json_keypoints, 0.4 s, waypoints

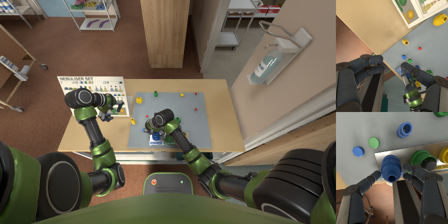R 401 79 908, -1 -4 -100, -6 -100 4, 48, tips 0 -33 145, 12 32 147, -12 32 146. L 451 292 1066, 0 0 -100, 72 -69 1, 34, tips 0 26 130, 12 -25 131, -12 -25 130. Base. Head 0 60. Camera 99 1 1711, 50 0 -87, 0 -100 0
{"right": {"points": [401.6, 83.7, 1028.3, 403.1, 112.5, 906.9, 398.8, 44.6, 909.9], "thumb": [0.0, -33.1, 145.4], "index": [11.5, 32.1, 146.6], "middle": [-11.5, 32.0, 146.3]}, "left": {"points": [450.8, 292.8, 1186.1, 470.9, 273.6, 1066.3, 431.8, 311.3, 1066.0], "thumb": [0.0, 26.3, 129.7], "index": [11.5, -25.4, 130.8], "middle": [-11.5, -25.1, 130.2]}, "base": [0.0, 0.0, 0.000], "head": [0.000, 1.050]}

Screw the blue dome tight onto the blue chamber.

{"right": {"points": [399.5, 83.8, 1027.7, 383.5, 103.3, 906.9, 418.4, 57.4, 908.6], "thumb": [0.0, -24.5, 143.3], "index": [11.5, 24.6, 145.5], "middle": [-11.5, 25.6, 145.3]}, "left": {"points": [451.1, 293.0, 1185.9, 471.1, 273.8, 1066.0, 432.1, 311.4, 1065.8], "thumb": [0.0, 26.3, 129.6], "index": [11.5, -25.1, 130.7], "middle": [-11.5, -25.2, 130.1]}, "base": [0.0, -0.2, 0.000], "head": [-0.002, 1.050]}
